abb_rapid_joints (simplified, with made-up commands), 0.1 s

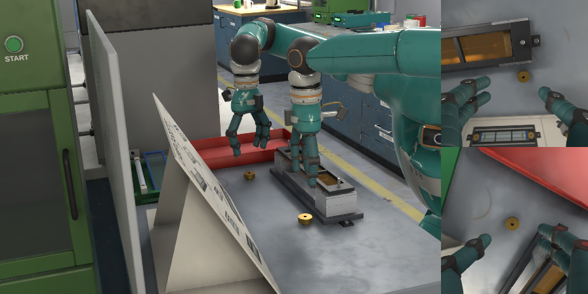R joints 116 99 -76 121 106 -89 -141, 431 -315 905, 1 0 -100, -98 -18 -1, 63, tips 0 -41 146, 12 40 147, -12 40 147. L joints 139 35 -89 87 -67 84 140, 479 -56 924, 0 0 -100, 49 87 0, 65, tips 0 42 146, 12 -41 147, -12 -41 146. Torso joints 351. Base. Camera 1183 711 1334, -52 -79 -32, -83 56 -6
T_ROB_R: MoveAbsJ [116.5,99.1,-75.7,121.5,105.9,-88.8,-140.7], v10, fine, tool0;
T_ROB_R: g_MoveTo 63.4;
T_ROB_R: Set_thumb [0.0,-40.9,145.6];
T_ROB_R: Set_index [11.5,39.6,146.8];
T_ROB_R: Set_middle [-11.5,39.7,146.6];
T_ROB_L: MoveAbsJ [139.5,35.3,-88.6,86.7,-67.4,84.1,139.7], v10, fine, tool0;
T_ROB_L: g_MoveTo 65.4;
T_ROB_L: Set_thumb [0.0,41.9,145.6];
T_ROB_L: Set_index [11.5,-40.5,146.8];
T_ROB_L: Set_middle [-11.5,-40.8,146.4];
Set_torso [351.2];
Set_base [0.0,0.0,0.0];

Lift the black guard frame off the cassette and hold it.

T_ROB_R: MoveAbsJ [122.3,101.2,-81.5,122.9,107.1,-88.4,-119.0], v300, fine, tool0;
T_ROB_R: g_MoveTo 64.8;
T_ROB_R: Set_thumb [0.0,-41.4,145.5];
T_ROB_R: Set_index [11.5,40.3,146.8];
T_ROB_R: Set_middle [-11.5,39.9,146.5];
T_ROB_L: MoveAbsJ [139.6,32.2,-84.9,88.2,-68.1,85.7,122.5], v300, fine, tool0;
T_ROB_L: g_MoveTo 66.2;
T_ROB_L: Set_thumb [0.0,42.2,145.5];
T_ROB_L: Set_index [11.5,-41.3,146.8];
T_ROB_L: Set_middle [-11.5,-41.6,146.4];
Set_torso [350.4];
Set_base [-0.2,-0.1,0.0];
